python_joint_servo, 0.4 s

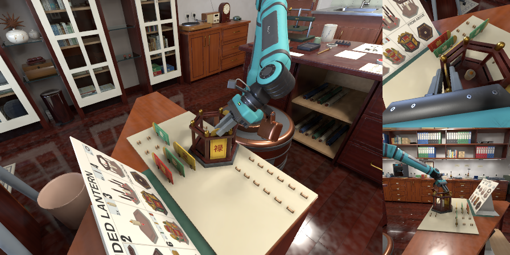R joints -27 9 105 -51 60 -85, 761 195 162, 51 -49 -71, -69 -73 0, 18. Base. Camera 1198 474 546, -59 -55 -58, -65 76 -5
arm.servo_j([-0.478, 0.160, 1.837, -0.885, 1.043, -1.478])
arm.gripper.move(0.018)
base.move(0.000, 0.000, 0.000)

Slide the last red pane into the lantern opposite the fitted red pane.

arm.servo_j([-0.474, 0.139, 1.786, -0.819, 1.095, -1.547])
